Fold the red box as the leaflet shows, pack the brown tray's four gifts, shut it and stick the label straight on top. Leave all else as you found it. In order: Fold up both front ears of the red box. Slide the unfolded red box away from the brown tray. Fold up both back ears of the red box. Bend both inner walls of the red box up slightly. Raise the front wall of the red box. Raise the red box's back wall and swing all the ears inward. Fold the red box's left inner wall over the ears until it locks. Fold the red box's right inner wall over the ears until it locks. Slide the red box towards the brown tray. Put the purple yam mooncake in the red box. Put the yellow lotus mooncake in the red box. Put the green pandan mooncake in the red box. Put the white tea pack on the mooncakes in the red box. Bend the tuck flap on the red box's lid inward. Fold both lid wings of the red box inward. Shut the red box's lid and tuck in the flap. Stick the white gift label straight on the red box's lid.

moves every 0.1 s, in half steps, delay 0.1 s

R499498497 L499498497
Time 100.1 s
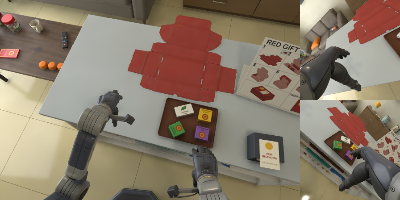C567 R533693264499600500510500599096t515488623i521606624m504606625r487607622l472604602e552694185 L459692319500600500490500400096t515512623i521394624m504394625r487393622l472396602e423693246

B503502499
B511506496
R496500500 B522512491
L493504506 B532518487
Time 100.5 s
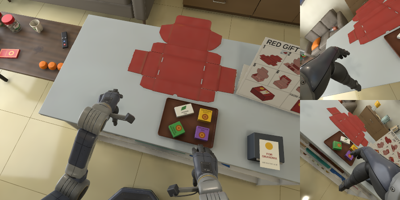C567 R532692266499600500511500599096t515488623i521606624m504606625r487607622l472604602e551693189 L459692323500600500489500401096t515512623i521394624m504394625r487393622l472396602e422693252

B541523484
B548527481
B553529479
B555531478
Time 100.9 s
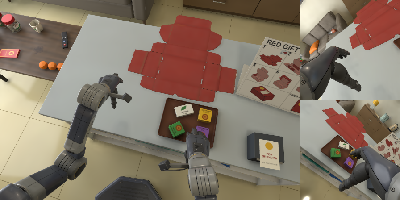C567 R528693282499600500516500599096t515488623i521606624m504606625r487607622l472604602e544694200 L457692342500600500484500401096t515512623i521394624m504394625r487393622l472396602e418693268

B556531478
B554529479
B549527481
B543524483
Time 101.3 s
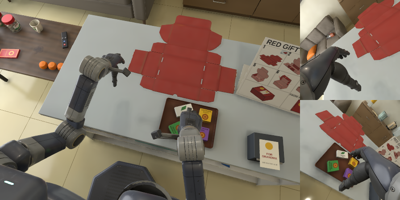C567 R523693305499600499523501597096t515488623i521606624m504606625r487607622l472604602e533694223 L458693369500600499477499403096t515512623i521394624m504394625r487393622l472396602e413693301

B535519486
B525514490
B514508494
hold
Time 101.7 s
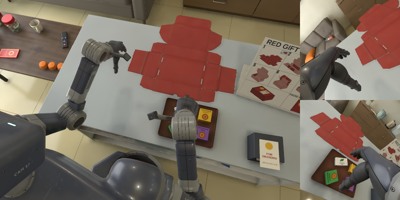C567 R522693314499600499526501597096t515488623i521606624m504606625r487607622l472604602e529694232 L458693381500600499474499403096t515512623i521394624m504394625r487393622l472396602e411693313

hold
hold
hold
hold
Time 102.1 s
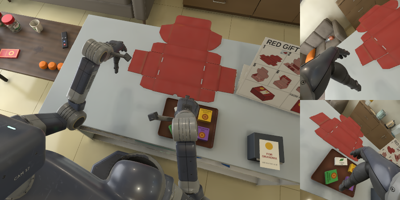C567 R522692313499600500526500596096t515488623i521606624m504606625r487607622l472604602e529694233 L459692380500600500474500403096t515512623i521394624m504394625r487393622l472396602e411693315

hold
hold
hold
hold
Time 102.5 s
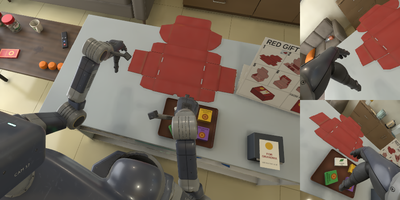C567 R522693314499600500526501596096t515488623i521606624m504606625r487607622l472604602e529694233 L459692381500600500474500403096t515512623i521394624m504394625r487393622l472396602e411693315

hold
R498502499 L498502499
R498514499e502514501 L498514499e500514500
R498528499e503530503 L496528499e501530503
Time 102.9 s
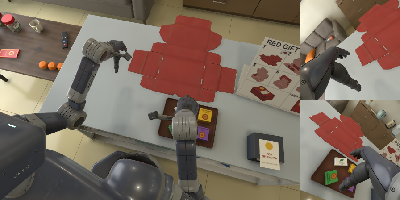C567 R522693314499600500526500597096t515488623i521606624m504606625r487607622l472604602e529694233 L459693381500600500474500403096t515512623i521394624m504394625r487393622l472396602e411693315

R496536499e505538504 L496536499e501538503
R498530499e504532501 L498530499e501532503
R499518497e504520501 L498518499e502520501
Re502506501 Le500506500
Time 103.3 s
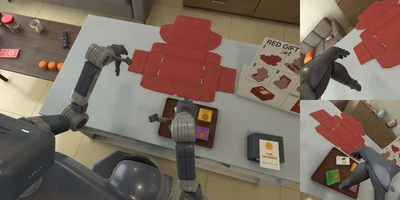C567 R523701314499600500526501596096t515488623i521606624m504606625r487607622l472604602e529702233 L459700381500600500474500403096t515512623i521394624m504394625r487393622l472396602e411701315

hold
R496498499
hold
hold
Lm500502500
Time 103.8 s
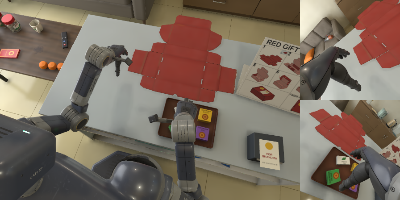C567 R522701314499600500526500596096t515488623i521606624m504606625r487607622l472604602e529701233 L459700381500600500474500403096t515512623i521394624m504394625r487393622l472396602e411701315

Li498500500m500519499r500511501l500502501
Li496500500m500544485r500542494l502524507
Li495500500m501554462r502563467l506554496
Lm502539457r503548448l507560467
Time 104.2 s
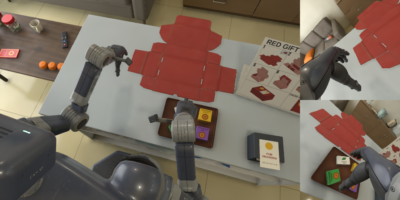C567 R522701314499600500526500596096t515488623i521606624m504606625r487607622l472604602e529702233 L459700381500600500474500403079t515512623i517394624m505441607r488440612l475426609e411701315

Li498500500m501515471l505536455
Ll501509467
Lm501501494l500499486
Lm501500496r500500498l500499496
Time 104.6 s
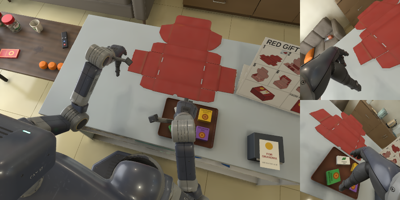C567 R522701314499600500526500596096t515488623i521606624m504606625r487607622l472604602e529702233 L459700381500600500474500403072t515512623i515395624m506456578r490460570l479462564e411701315

Rm500498500 Lr500500496l500499497
Ri498500500m500481499r500489501l500498501 Lm500500499r500499497
Ri496500500m500456485r500458494l502476507 Lr500500498
Ri495500500m502446462r502437467l506446496
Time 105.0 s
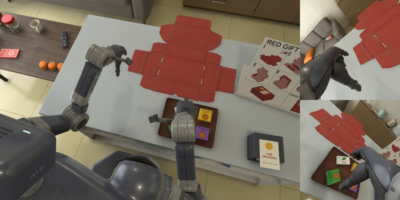C567 R522701314499600500526500596095t515488623i520606624m504592625r487598623l472602604e529702233 L459700381500600500474500403072t515512623i515394624m506456575r490460567l478461560e411701315

Rm502461457r503452448l507440467
Ri498500500m502485471l505464455
Rm501496488l501491467
Rm500499494l500501486
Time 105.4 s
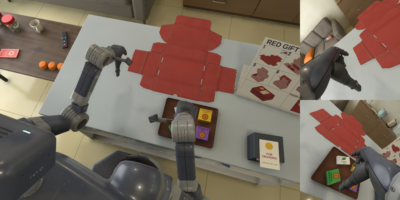C567 R522701314499600500526500596071t515488623i515605624m506544579r490540572l479537569e529702233 L459700381500600500474500403072t515512623i515394624m506456575r490460567l478461560e411701315

Rm500500496r500500498l500501496
Rr500501496l500501497 L501500498500502500500
L515502501502512501500
Rr500500498 L535508505504526500500e487496517
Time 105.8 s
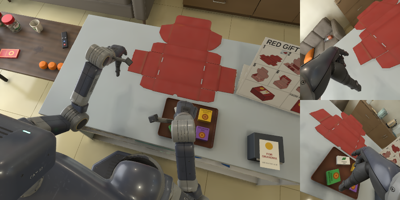C567 R522701314499600500526500596071t515488623i515606624m506544575r490540567l478539560e529702233 L460701381499600500470500404072t515512623i515394624m506456575r490460567l478461560e411701315

L553516507506540500500e475492527
L564526507506550500500e469490531
L567534504505556498500e464488533
L559544501504554495500e460488532
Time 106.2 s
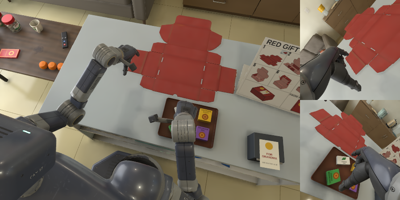C567 R522701314499600500526500596071t515488623i515606624m506544575r490540567l478539560e529702233 L474706383500600504439503421072t515512623i515394624m506456575r490460566l478461560e405699322

L546550498502546494500e459488529
L530548499500538494500e460490526
L515542499498528493500e467492519
L506528502498516493500e476494512
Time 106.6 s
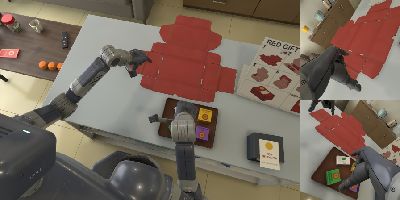C567 R522701314499600500526500596071t515488623i515606624m506544575r490540567l478539560e529702233 L482717383504600504419506441072t515512623i515394624m506456575r490460566l478461560e398696327

L502512501e487496506
L498502499501502498500e497498501
hold
hold
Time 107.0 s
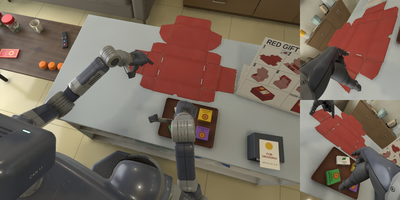C567 R522701314499600500526500596071t515488623i515606624m506544575r490540567l478539560e529701233 L482718383506600504418507444072t515512623i515394624m506456575r490460566l478461560e396696328

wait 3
L497498497
hold
L496498499
hold
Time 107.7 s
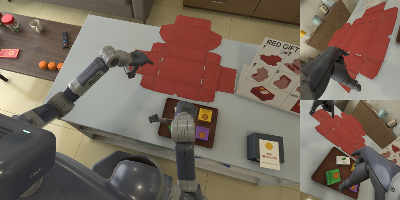C567 R522701314499600500526500596071t515488623i515606624m506544575r490540567l478539560e529701233 L482718383506600504418507444072t515512623i515394624m506456575r490460566l478461560e396696327

hold
R520500516500492500500t500504501i500496501 Lt500496501i500504501
R541500537503482499500t500512502i500489502 Lt500488502i500511502
R561502553503474499500t500512501i500487501 Lt500488501i500513501
R574506565504470500500t500511499i500487495 L499500497t500489499i500513495
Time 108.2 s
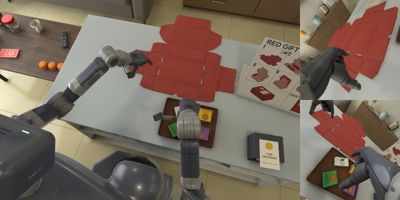C567 R527701318499600500520500598063t515493624i515600625m506544575r490540567l478539560e532700234 L482718383506600504418507444064t515507624i515400625m506456575r490460566l478461560e396696327

R579508569504468500500t500509493i500489489 L499502497t500491493i500511489
R579512569504468500500t500511487i501489484 Lt500489487i501511484
R579518569504468500500t500510485i499497493 L496504499t501490485i500504493
R579524569506470500500t500505491i500498494e538464547 L496506499t500495491i500502494
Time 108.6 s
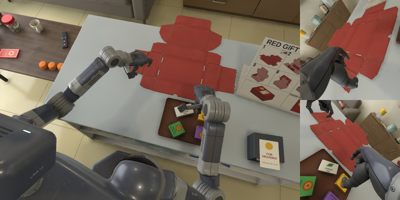C567 R546704335499600502494498600035t516511615i516580612m506544575r490540567l478539560e543691243 L482719383506600504418507444036t516489615i516420611m506456575r490460566l478461560e396697327

R577532568506470500500t499501499i500498498r500500499 L498510499t499499499i500502498
R574540565505470498500t500503501i501495497m500500498r500500498l501500499 L499512497t499497501i500505497m500500498r500500498l501500499
R567552560505472498500t500501499i500499500m500500499r500500499l501500500 L499516497t500499499i500501500m500500499r500500499l501500500
R560562555504474500500t500503498i500498500m500500499r500500499l500500499 L496522499t500497498i500502500m500500499r500500499l500500499
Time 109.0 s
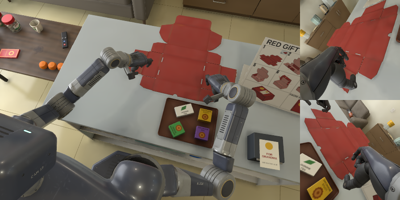C567 R563712349498600505471495596029t515515610i516577608m506544574r490540565l479539559e549684256 L482721383506600504418507444030t515485610i516424608m506456573r490460566l479461559e395698326

R546580541503480499500t501499498i500502500m500500501r500500501l500500501 L496532499t501501498i500498500m500500501r500500501l500500501
R531590527503488497500 L496540499
R513584511t500499499 L497552497t500501499
R500568500501498498500e488510515 L499556497
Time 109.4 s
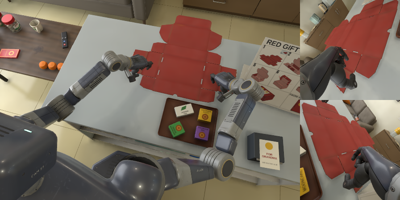C567 R572729358497600506459493591030t516515608i516578609m506544574r490540566l479539560e547683267 L482729383506600504418507444031t516485608i516422608m506456574r490460566l479461560e395700323

R497552497 L499550497
R497538497 L499538497
R494520498 L498520499
hold
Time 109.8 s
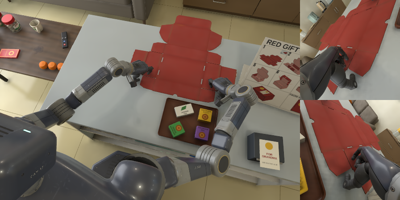C567 R572739358497600507459493591030t515516607i516578608m506544574r490540566l479539560e546685268 L482739383506600504418507444030t516484607i516422608m506456574r490460566l479461560e395701321

hold
L498504499t500501501
Rt501499501 Li500499500
L499502497
R496500499
R490500498 L504500495t501502501
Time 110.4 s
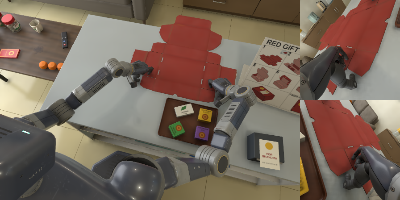C567 R572739358497600507459493591030t515515607i516578608m506544574r490540566l479539560e546685268 L482739383506600504418507444031t515484607i516421608m506456574r490460566l479461560e395701322

R483500500 L511500494
R480500503t502499501 L515500493
R480496503 L515498493
R480486503 L514486492
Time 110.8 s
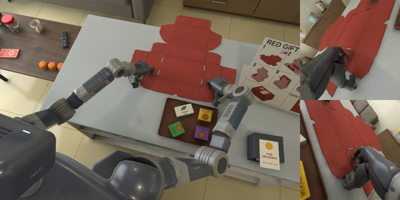C567 R570739358498600506459493591032t513514609i516579608m506544574r490540566l479539560e545686267 L484739382505600504418507444034t513487608i516421608m506456574r490460566l479461560e397700322

R481472504t505501499 L514472492t505498500
R479464505 L516462491t506497499
R473462503t507503498 L519458488t508496498
R468464505t508504498 L524460488
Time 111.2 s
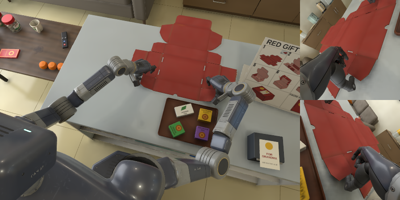C567 R568732359498600507459493591033t510512609i516579608m506544574r490540566l479539560e546685266 L486733382505600504417507444035t510488609i516421608m506456574r490460566l479461560e398699324

R465468508t510504498 L531466486t510495497
R457472511t511504498e503498497 L538470485t510495497
R447476514t511504498 L548472482t511494498
R440486518501502509500t511503498 L558482482496498494500t511496498
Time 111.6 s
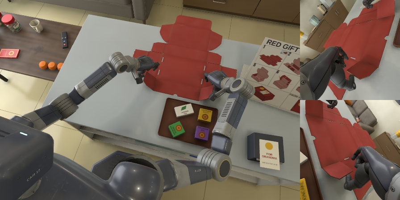C567 R563724360499600507459493591030t513515607i516579608m506544574r490540566l479539560e547684265 L491724380506600505417507444031t513485607i516421608m506456574r490460566l479461560e401696326

R435498518502504516500 L563496481495496490500
R436510516502506518500 L561510480495494485500t505501500
R439518515504506517500t503496501 L557518481496494483500t503503501
R442526512506506517500t501495502 L551526483496494483500t502505502e515504489
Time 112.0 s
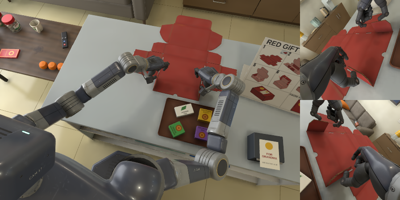C567 R550723364489599508462489592027t523519606i516579608m506544574r490540566l479539560e545686265 L504723377513599501419511442027t523481606i516421608m506456574r490460566l479461560e408693327

R447528510506504517500t500496501 L545526483496494481500t500504501e513502488
R457540507506504519500t498497501 L535538486495494479500t499503501e509510482
R470548506506506519500t497498501 L525548490495494479500t497502501e505514481
R481550504504506517500t497498501 L515552495496494483500t497502501
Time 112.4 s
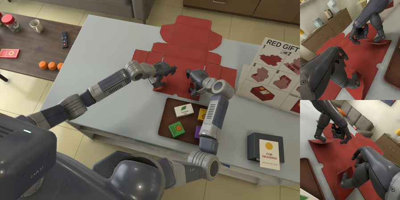C567 R540731367476596513468480592031t522514607i516579608m506544574r490540566l479539560e539693265 L514730374527596498424520438032t523485607i516421608m506456574r490460566l479461560e411694324

R490544503503504514500t496499500 L505544498497496486500t496501501
R496526500t495500500 L501526498497498490500t495500500
R494520500t494500500 L497520497498498499500t494500500
R497502501498498493500t494499500e508496497 L498502499501502509500t494501501
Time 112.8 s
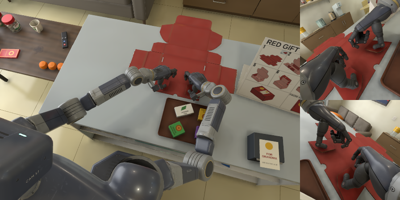C567 R538735367469594515472476593031t519515607i516579608m506544574r490540566l479539560e536696266 L516735373536593496428525435031t519484607i516421608m506456574r490460566l479461560e411696321

R504480501497496486500t494499501 L495480502505504515500t494502501
R516462498499496485500t495500500 L483462506507504515500
R524454488499496485500 L468452505508504514500t498501500
R531458482499496485500 L458460503506506513500
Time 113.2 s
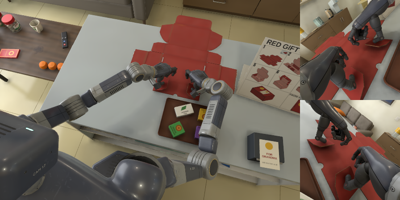C567 R541731367477597512468481593031t513514608i516579608m506544574r490540566l479539560e539694265 L514731375525597498424519438032t513486608i516421608m506456574r490460566l479461560e411695323

R539470483498496484500t502500500 L454472508506506513500t502500500
R544486487497496486500t503500500 L453488512505504515500t503499500
R545496487496494488500 L453494512503504514500
R542480486495490485500 L456478509503510514500
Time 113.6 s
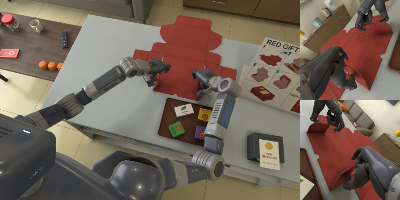C567 R552726363488599509462487592031t515515607i516579608m506544574r490540566l479539560e544688265 L502726377514599502420513442031t515485608i516421608m506456574r490460566l479461560e406695326

R531456486496484483500 L462458505504516517500
R518446487497482486500t501500500e528458511 L474446501503518514500
R505448491497486492500 L485448499501514509500
R501468496497492497500 L494468498500508504500
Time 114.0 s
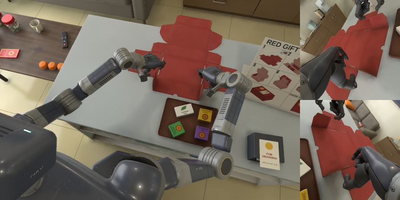C567 R557716361497600505451494587031t516515607i516579608m506544574r490540566l479539560e549681266 L497716378505600503413506451031t515485608i516421608m506456574r490460566l479461560e405691330

R498488499 L498488499499504502500
hold
hold
hold
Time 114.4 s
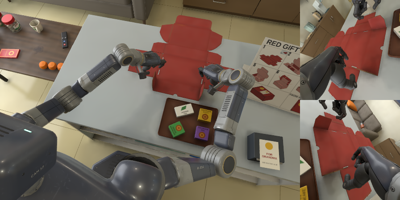C567 R557715361497600505450495586031t516515607i516579608m506544574r490540566l479539560e549680267 L497715378504600502412505453031t515485608i516421608m506456574r490460566l479461560e406690331

hold
R496498499
R494498498
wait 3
R496496494503492497500t501505499i501492499 L497498492504508500500t501492498i500505499
